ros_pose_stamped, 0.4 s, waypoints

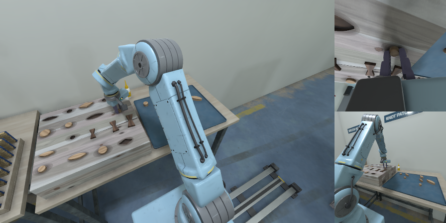R 588 132 117, 2 0 -100, 49 -87 1, 18. Base. Camera 13 148 629, 63 -32 -71, -45 -89 0
pose: {position: {x: 0.5883, y: 0.1320, z: 0.1166}, orientation: {x: 0.967, y: 0.255, z: 0.008, w: 0.002}}
gripper: {position: 0.0181}
base: {forward: 0.0000, left: 0.0000, turn_left: 0.000}

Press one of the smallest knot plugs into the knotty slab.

pose: {position: {x: 0.5885, y: 0.1321, z: 0.1096}, orientation: {x: 0.967, y: 0.255, z: 0.001, w: 0.005}}
gripper: {position: 0.0000}
base: {forward: 0.0000, left: 0.0001, turn_left: 0.000}
